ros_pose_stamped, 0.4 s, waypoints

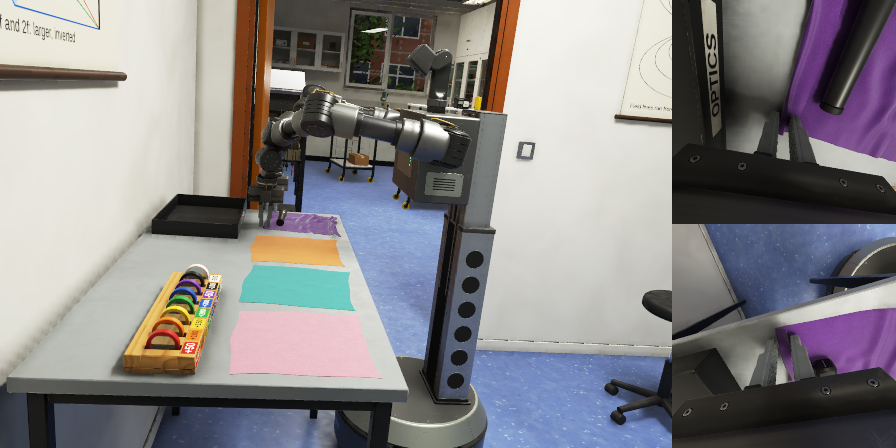R 569 -160 17, 0 0 -100, -100 5 0, 19. L 584 52 17, 0 0 -100, -100 5 0, 14. Base. Camera 546 1766 464, -11 -96 -25, -99 9 9
right_pose: {position: {x: 0.5691, y: -0.1601, z: 0.0171}, orientation: {x: 0.688, y: -0.725, z: -0.001, w: 0.000}}
right_gripper: {position: 0.0187}
left_pose: {position: {x: 0.5841, y: 0.0523, z: 0.0167}, orientation: {x: 0.690, y: -0.724, z: -0.002, w: 0.002}}
left_gripper: {position: 0.0142}
base: {forward: 0.0000, left: 0.0000, turn_left: 0.000}

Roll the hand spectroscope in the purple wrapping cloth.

right_pose: {position: {x: 0.5715, y: -0.1606, z: 0.0168}, orientation: {x: 0.689, y: -0.725, z: -0.001, w: 0.001}}
right_gripper: {position: 0.0097}
left_pose: {position: {x: 0.5857, y: 0.0527, z: 0.0165}, orientation: {x: 0.689, y: -0.725, z: -0.001, w: 0.001}}
left_gripper: {position: 0.0072}
base: {forward: 0.0002, left: 0.0000, turn_left: 0.000}
